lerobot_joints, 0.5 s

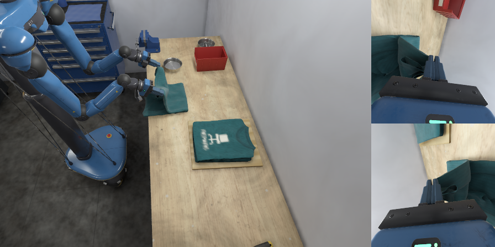R joints -12 6 121 -13 -68 -78, 617 -146 1089, 86 -2 -50, -50 1 -86, 3. L joints -16 7 119 -14 -68 -78, 618 113 1090, 86 -2 -50, 50 -2 86, 3. Torso joints 735. Base. Camera 603 -1023 1991, 11 57 -81, 99 -15 3
{"right_j1.pos": -12.2, "right_j2.pos": 6.2, "right_j3.pos": 120.5, "right_j4.pos": -12.6, "right_j5.pos": -68.1, "right_j6.pos": -78.4, "right_grip.pos": 4, "left_j1.pos": -15.9, "left_j2.pos": 7.1, "left_j3.pos": 119.4, "left_j4.pos": -13.6, "left_j5.pos": -68.0, "left_j6.pos": -77.7, "left_grip.pos": 3, "t1.pos": 734.6, "forward.pos": 0.0, "left.pos": 0.0, "turn_left.pos": 0.0}

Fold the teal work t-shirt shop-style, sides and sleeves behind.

{"right_j1.pos": -9.9, "right_j2.pos": 21.3, "right_j3.pos": 113.7, "right_j4.pos": -8.9, "right_j5.pos": -83.9, "right_j6.pos": -82.2, "right_grip.pos": 0, "left_j1.pos": -13.6, "left_j2.pos": 22.0, "left_j3.pos": 112.6, "left_j4.pos": -9.9, "left_j5.pos": -83.5, "left_j6.pos": -81.3, "left_grip.pos": 0, "t1.pos": 734.6, "forward.pos": -0.2, "left.pos": 0.0, "turn_left.pos": 0.0}
